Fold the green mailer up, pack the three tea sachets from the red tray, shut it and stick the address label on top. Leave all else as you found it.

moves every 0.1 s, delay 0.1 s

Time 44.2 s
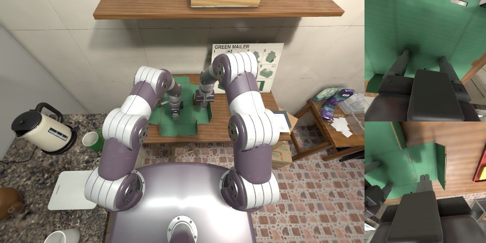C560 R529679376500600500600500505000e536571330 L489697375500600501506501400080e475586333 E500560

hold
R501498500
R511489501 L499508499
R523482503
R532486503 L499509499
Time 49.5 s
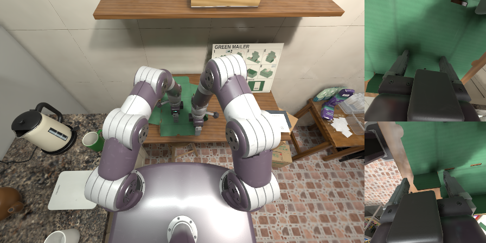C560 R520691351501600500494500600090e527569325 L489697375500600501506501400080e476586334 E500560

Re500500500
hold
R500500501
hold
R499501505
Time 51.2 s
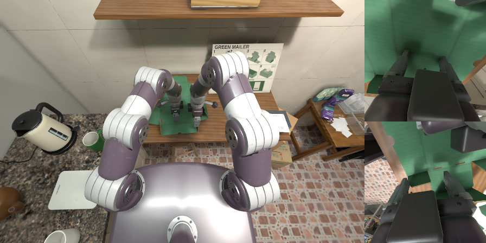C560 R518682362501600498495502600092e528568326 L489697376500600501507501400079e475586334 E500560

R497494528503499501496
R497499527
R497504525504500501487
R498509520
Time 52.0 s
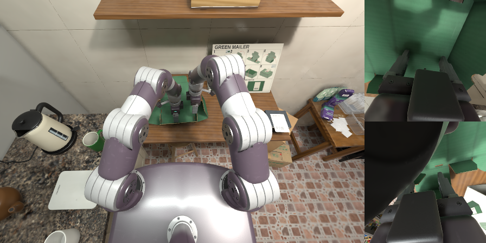C560 R517679377501600498495502600057e528572330 L489697376500600501507501400079e476586334 E500560

R501512499502500501500
hold
hold
hold
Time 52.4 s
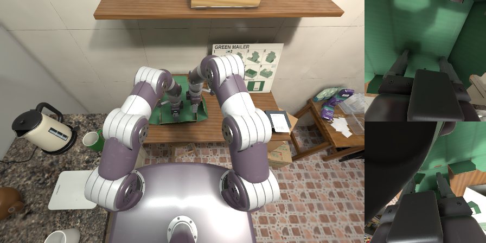C560 R517679377501600499494501600057e528573331 L489697376500600501507501400079e476586334 E500560

hold
R500510497 L497488499499499500488
R500509497 L495467499499498500473
R500508496 L496451497500498500500
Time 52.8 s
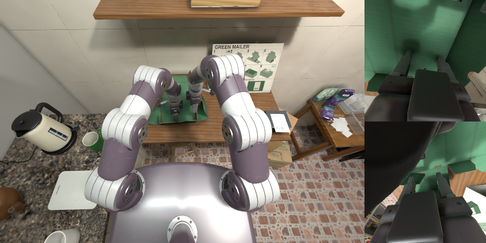C560 R517679377501600499494501600057e528573330 L488693375500600500508500400055e475585333 E500560

L499451486500498500497
L503458473
L506469462500500500514
L507489458
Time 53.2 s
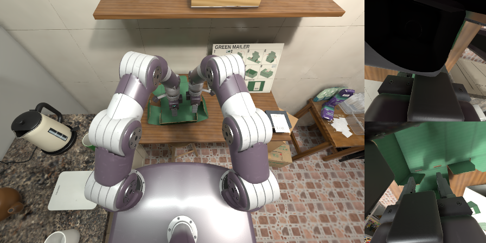C560 R517679377501600500494500600057e528572329 L488675367501600501510501401050e473568325 E500560

L507508461499500501491
L504528476
L501541492499500500483
L500544500
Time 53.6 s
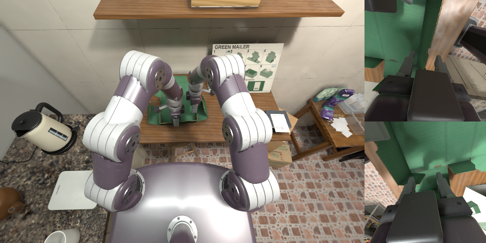C560 R517679377501600500494500600057e528572330 L490682355500600500510500400042e476564320 E500560

L500539501
L500530499
R501508496 L500521500501500500466
L500510507
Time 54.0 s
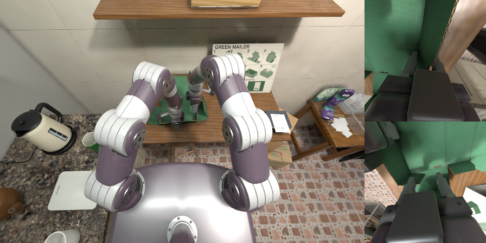C560 R517679376501600499494501600057e528572329 L491697355500600500510500400028e479576326 E500560

R500496501501500500500 L500497496499500500500
hold
R499495501
hold
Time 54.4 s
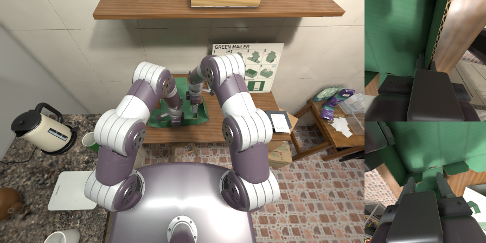C560 R517679376501600500494500600057e528572329 L490696355500600500510500400007e479577326 E500560

hold
R504493514504498501524 L500505499
R506487530508496502533 L500509499
R502490545509496502500 L500507499
R496500551509498502500
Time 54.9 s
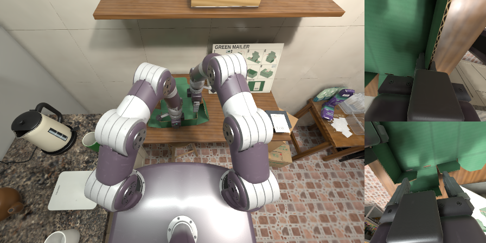C560 R518676383500600505492495600090e530572330 L491697355500600501510501400007e479578326 E500560

R495517542506500501500
R497531525
R499538510500500500500
R500537501
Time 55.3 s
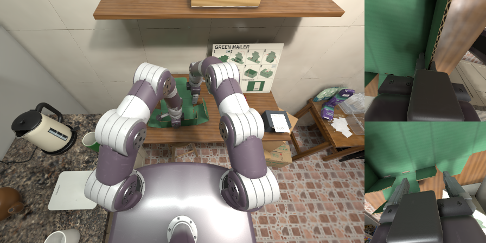C560 R517682400498599513490487599090e530585336 L491697355500600500510500400007e479578326 E500560

R500525498500500500500
hold
hold
hold
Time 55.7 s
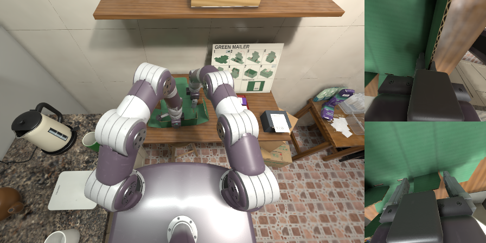C560 R517692400498599512490488599090e529594339 L491697356500600500510500400007e479578327 E500560

R500500497
R501501494
R501500492
R500499492
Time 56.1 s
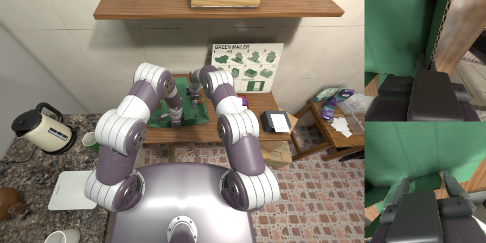C560 R517692399498599512490487599090e529593338 L491697356500600501510501400007e479578327 E500560

R499497492
R499497491
R499496489498500500500
R499495488497500499500
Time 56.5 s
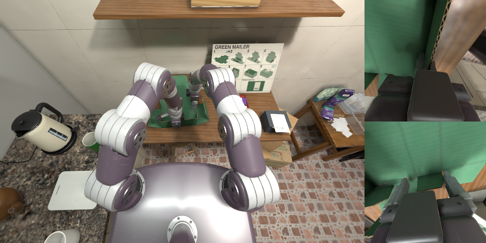C560 R517691397498599514490486599092e529589337 L491697355500600500510500400007e479578326 E500560

R499494488496500499500
R500494488495500499500
R500493487494500500500
R501493487494500500500
